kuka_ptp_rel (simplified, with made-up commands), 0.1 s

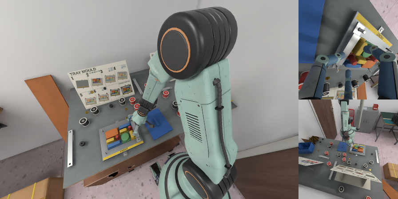R joints -9 20 134 57 25 -133, 322 150 888, 0 38 -92, 3 92 38, 65, tips 0 -17 146, 44 26 147, -46 26 147. Torso joints 278. Base. Head -25 52. Camera 41 178 1521, 56 -26 -79, -42 -91 0

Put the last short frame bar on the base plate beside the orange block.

PTP_REL {A1 1.55, A2 0.98, A3 -3.54, A4 -4.07, A5 2.28, A6 3.11}
GRIP(64.5)
